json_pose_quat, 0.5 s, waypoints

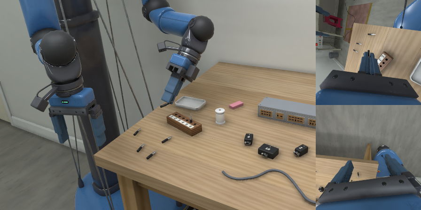R 404 -333 110, 4 -1 -100, -88 -47 -3, 94. L 401 -42 93, -5 -66 -75, -25 74 -63, 5. Camera 1086 -644 539, -69 57 -45, 67 73 -12
{"right": {"position": [0.404, -0.333, 0.110], "rotation": [0.005, -0.856, 0.516, -0.020], "gripper": 0.094}, "left": {"position": [0.401, -0.042, 0.093], "rotation": [0.067, 0.110, -0.929, 0.346], "gripper": 0.005}}

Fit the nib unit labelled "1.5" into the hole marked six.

{"left": {"position": [0.428, -0.032, 0.102], "rotation": [-0.011, -0.324, -0.878, 0.352], "gripper": 0.000}}
